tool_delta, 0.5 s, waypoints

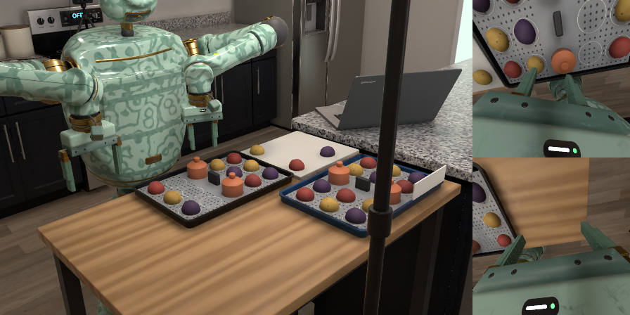R -340 454 988, 0 100 0, -72 0 -70, 110. L -111 490 1273, 1 100 -1, -96 1 -28, 54. Base. Camera 596, -1 39 92, 100 3 0

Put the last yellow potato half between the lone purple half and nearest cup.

R500500500 L411316536501499443500 B500500500
